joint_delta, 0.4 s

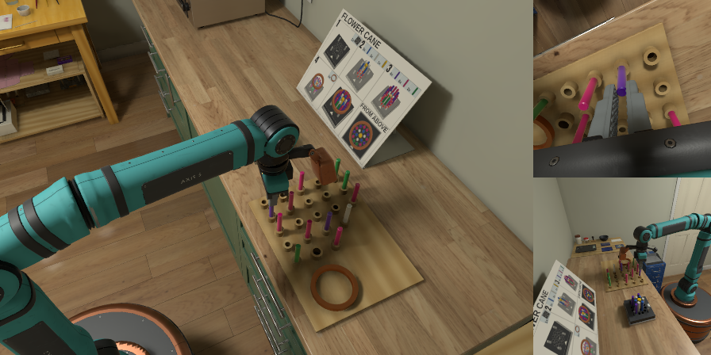R joints -19 -3 98 0 85 19, 593 184 101, 0 0 -100, 0 100 0, 11. Camera 444 -363 861, 15 62 -77, 97 -24 0

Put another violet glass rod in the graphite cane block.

R500500473500527500489
